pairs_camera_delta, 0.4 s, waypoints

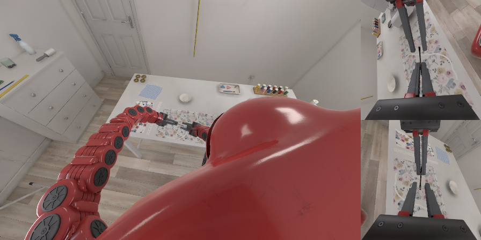R 19 38 809, -58 -15 80, 36 -93 9, 22. L -32 22 825, 69 22 69, -34 94 3, 4. Camera 844, 0 -55 -84

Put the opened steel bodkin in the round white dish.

R: position x=+0 y=+0 z=+0 rotation rx=+4.2 ry=+1.0 rz=-2.2 | L: position x=+0 y=-1 z=+0 rotation rx=-2.3 ry=-1.3 rz=-0.5 grip=+1
